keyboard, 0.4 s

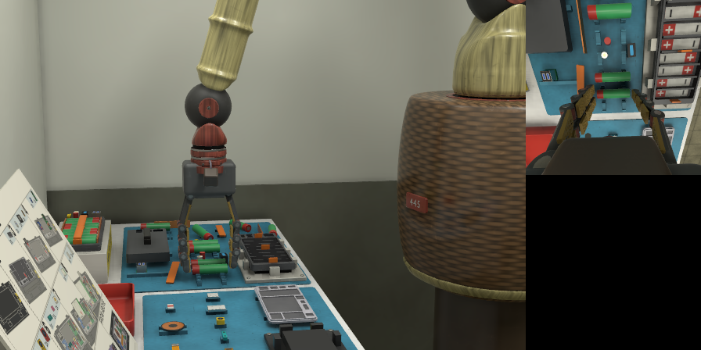R -96 409 1363, 0 100 -1, 99 0 16, 72. Base. Camera 1270, 0 18 98, 100 0 0

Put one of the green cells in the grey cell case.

> x11
